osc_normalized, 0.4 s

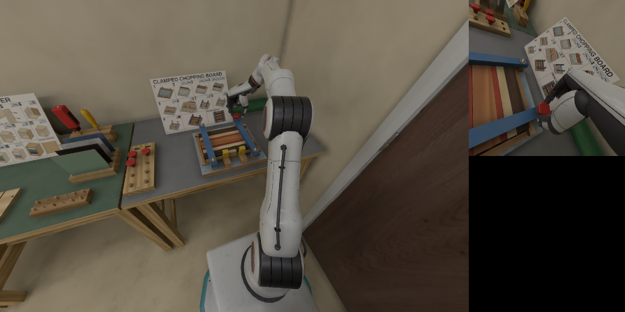R 743 -136 114, 2 0 -100, 73 69 2, 18, tips 22 38 176, 21 91 178, 9 64 89, -14 61 79, -31 59 72. Base. Head -19 47. Camera 18 129 595, 65 -22 -73, -33 -94 0

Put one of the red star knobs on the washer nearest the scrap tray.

[0.003, 0.002, 0.005, 0.024, 0.000, -0.782, 0.99, 0.019, 0.164, -0.067, 0.028, -0.163, -0.070, 0.001, 0.003, 0.010, 0.001, -0.002, 0.011, 0.002, -0.003, 0.010, 0.000, 0.000, 0.000, 0.000, 0.000]
